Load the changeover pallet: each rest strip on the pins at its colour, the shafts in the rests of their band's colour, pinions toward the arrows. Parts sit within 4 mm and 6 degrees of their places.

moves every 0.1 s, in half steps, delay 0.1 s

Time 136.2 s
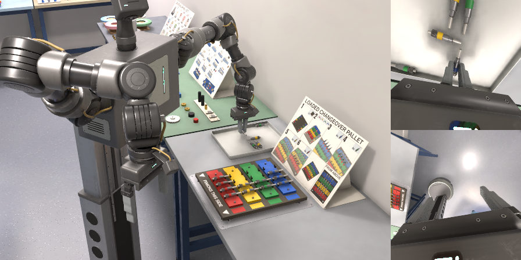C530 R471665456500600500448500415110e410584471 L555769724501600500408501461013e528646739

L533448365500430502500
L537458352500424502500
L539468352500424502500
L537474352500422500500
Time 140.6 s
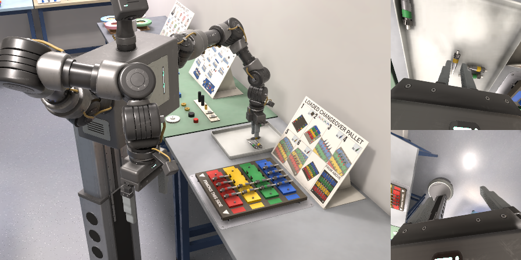C530 R470665455500600500448500415110e410585471 L568770716500600500529500404024e536650733

hold
L500518500
L500532500
L498532498
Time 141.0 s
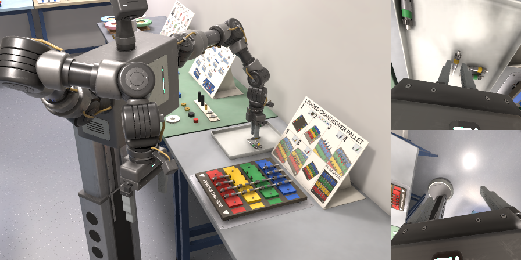C530 R470665456500600500448500415110e410584471 L568772716500600500529500404024e536650733

L500520498
L500508500
L500508500500502500483
hold
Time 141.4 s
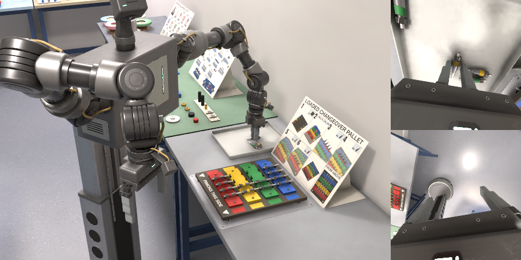C530 R470665455500600500448500415110e410584471 L568775716500600500529499404024e538652731

L500508502
hold
hold
hold
L500480498502504500500
